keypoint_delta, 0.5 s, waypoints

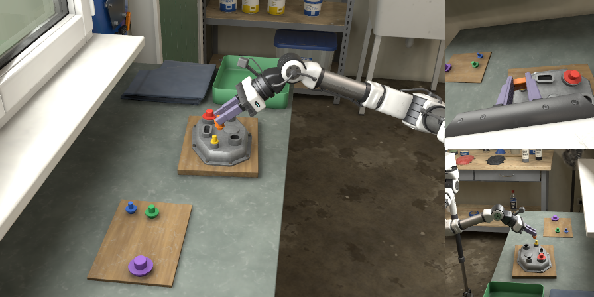R -3 677 1180, -81 58 -9, -12 0 99, 25. Base. Camera 821, 0 55 84, 100 -1 0

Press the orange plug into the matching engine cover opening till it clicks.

R517518540492500558505500510 B500500500
